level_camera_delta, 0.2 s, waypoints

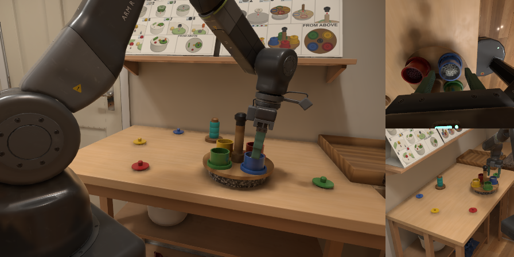R 179 204 580, -11 99 4, -30 0 -95, 68. Base. Camera 1168, 1 25 97, 100 -3 0

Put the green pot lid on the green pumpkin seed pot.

R528490500498491493498 B500500500
